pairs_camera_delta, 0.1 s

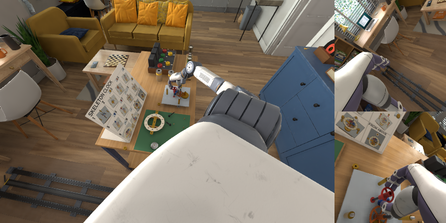R 51 -163 906, 0 56 83, -88 -39 27, 30, tips 15 23 124, 24 68 125, 6 68 125, -10 42 57, -21 41 52. L -477 47 265, 0 57 82, 78 51 -36, 96, tips 15 12 123, 21 -106 124, 4 -106 125, -13 -107 122, -28 -104 102. Base. Head -52 55. Camera 767, 0 -57 -82

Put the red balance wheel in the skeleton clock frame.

R: position x=+0 y=+14 z=+19 rotation rx=-0.1 ry=+0.1 rz=+0.0 grip=-15 thumb thumb_x=+0 thumb_y=+8 thumb_z=-1 index index_x=-1 index_y=-4 index_z=-1 middle middle_x=+0 middle_y=-3 middle_z=-1 ring ring_x=+0 ring_y=+0 ring_z=+0 little little_x=+1 little_y=-1 little_z=+1 | L: position x=+0 y=+0 z=+0 | base forward=+0 left=+0 turn_left=+0.0
